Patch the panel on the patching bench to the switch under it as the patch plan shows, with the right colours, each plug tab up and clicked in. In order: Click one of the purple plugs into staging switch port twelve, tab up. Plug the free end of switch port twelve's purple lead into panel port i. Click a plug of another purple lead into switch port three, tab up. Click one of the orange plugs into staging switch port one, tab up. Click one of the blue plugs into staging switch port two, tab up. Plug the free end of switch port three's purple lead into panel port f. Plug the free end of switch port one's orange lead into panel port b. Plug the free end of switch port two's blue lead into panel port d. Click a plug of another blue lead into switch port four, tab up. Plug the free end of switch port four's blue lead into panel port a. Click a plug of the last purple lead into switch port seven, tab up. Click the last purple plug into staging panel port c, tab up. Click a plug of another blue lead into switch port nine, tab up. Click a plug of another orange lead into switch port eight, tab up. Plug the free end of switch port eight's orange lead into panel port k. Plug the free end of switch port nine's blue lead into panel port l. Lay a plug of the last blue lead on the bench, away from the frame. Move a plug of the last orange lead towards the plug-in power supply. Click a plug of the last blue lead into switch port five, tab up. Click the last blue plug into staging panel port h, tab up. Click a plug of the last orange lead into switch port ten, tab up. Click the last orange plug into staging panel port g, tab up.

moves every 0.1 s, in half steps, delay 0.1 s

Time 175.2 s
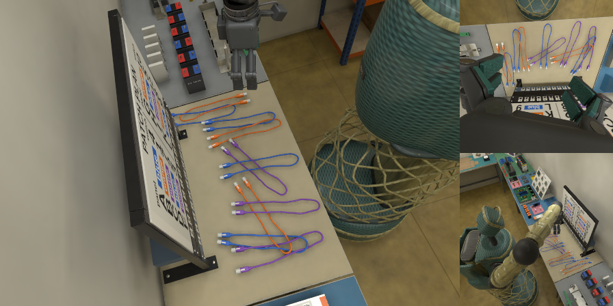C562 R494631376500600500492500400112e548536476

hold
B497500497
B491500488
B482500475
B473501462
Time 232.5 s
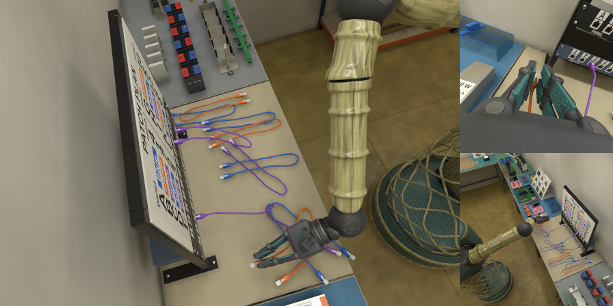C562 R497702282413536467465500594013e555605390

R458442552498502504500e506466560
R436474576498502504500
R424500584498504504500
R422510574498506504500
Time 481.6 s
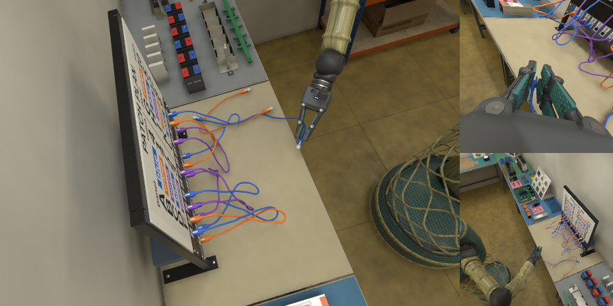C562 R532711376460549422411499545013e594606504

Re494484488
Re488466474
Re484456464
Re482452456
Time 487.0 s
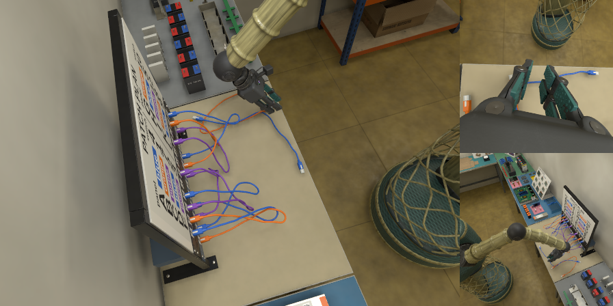C562 R510709408553585503507499400025e566577415

R484522540496454520500
R490516520496472514500
R496510508498486508500
hold
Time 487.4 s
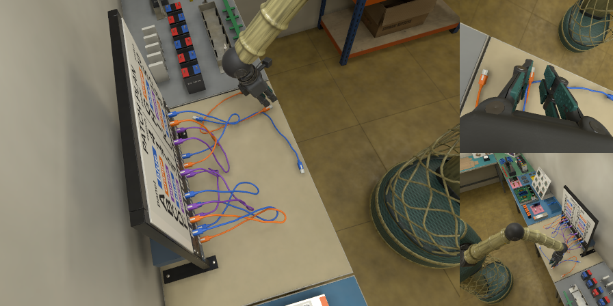C562 R506714418536592515540500408025e568573418

R500500500
R500500500500498500500
hold
hold
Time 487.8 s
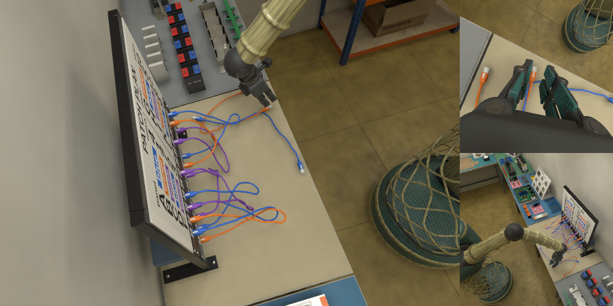C562 R506714418534593516543500410025e568573418

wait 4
R502498498
hold
hold
R502500500
hold
R504508500
R506516502500498500500
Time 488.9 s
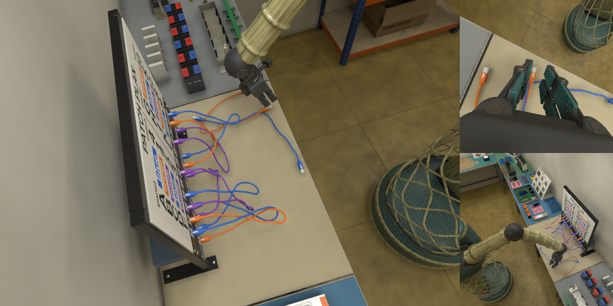C562 R506714418534593516543500410025e568573418

R508532504500494500500
R510542504500494500500
R510542502500496500500
R506534502
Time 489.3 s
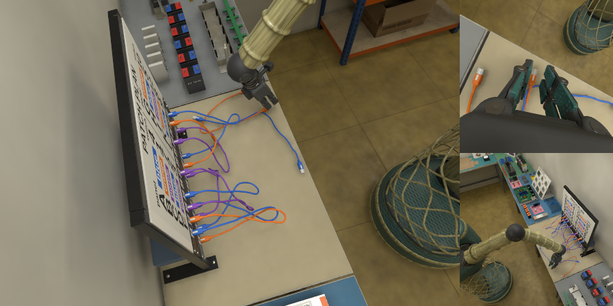C562 R508722419534593517546500411025e566577417

R504522500
R500512500
hold
R502502500
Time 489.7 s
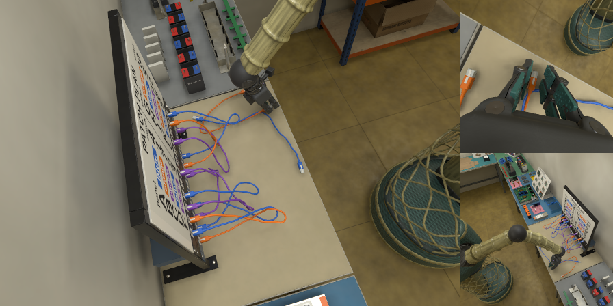C562 R509726419534593517546500411025e564580417

hold
hold
hold
R500498498500500500475
hold
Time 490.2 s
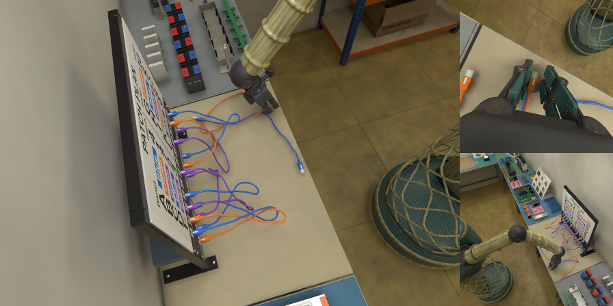C562 R509727419533593517546500411025e564580417

hold
hold
hold
hold
R502494498
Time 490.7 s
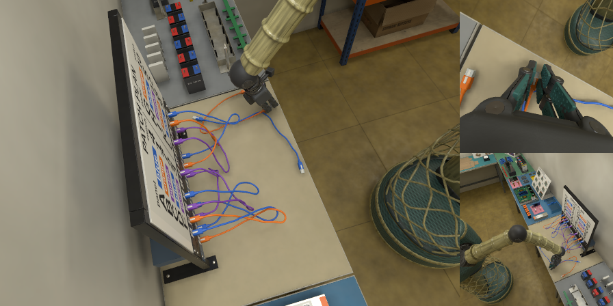C562 R509727419533593517546500411013e564580417

R502488494500502500500
R502482482500512502500
R500482470502526502500
R496488458500542500500
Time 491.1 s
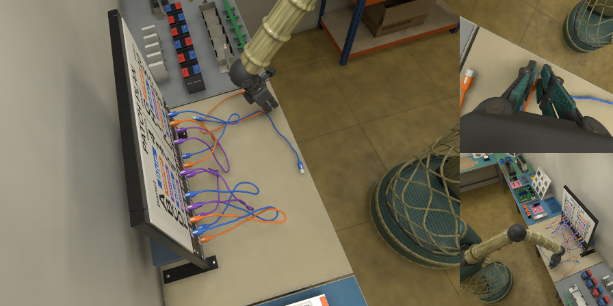C562 R509724416534593514538501407013e565578416

R494494450500554500500
R492498450500558500500
R492500448500560500500
R494500444498562500500
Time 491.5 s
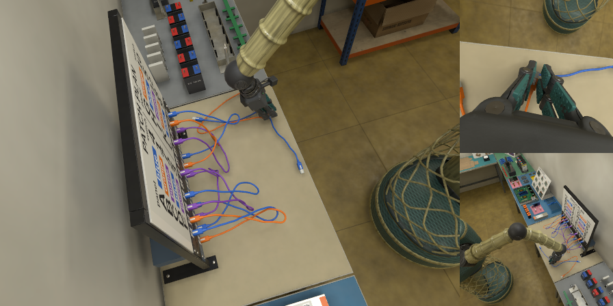C562 R507723405537593500497501400013e564579413

R498500442498560500500
R506500436498560500500
R514500428500560500500
R520498426500560502500
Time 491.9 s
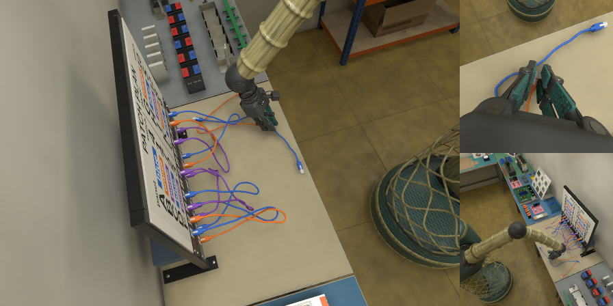C562 R507723391533593483453500412013e565578409

R520500430500554502500
R516500450500540500500
R508500470500524500500
R504500486498512500500
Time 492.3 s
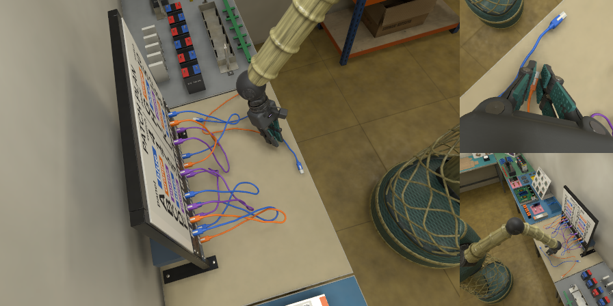C562 R510724380527593475430501429013e567575405

R502498494
R502498498500502500500
hold
hold
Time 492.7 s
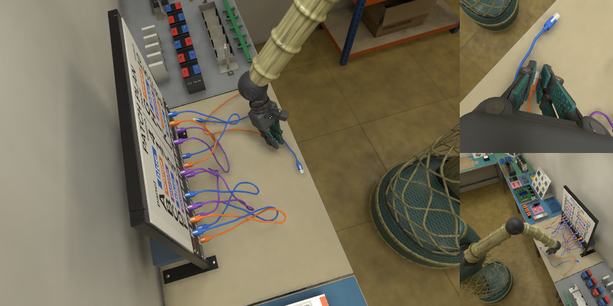C562 R510723379525593473427500432013e567574405

hold
R504500488500506500500
R510500470500514500500
R520500442500526500500
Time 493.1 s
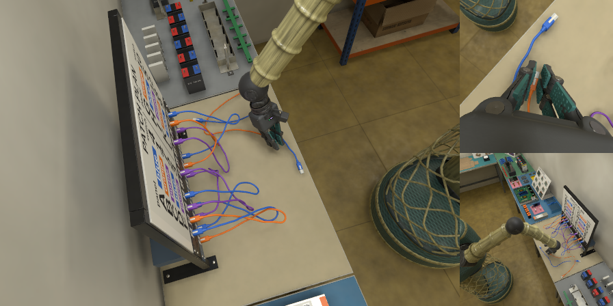C562 R511724376524593472424500435013e568574404

R528500422500536500500
R530502408500542502500
R532502402500542502500
R534500402500536500500
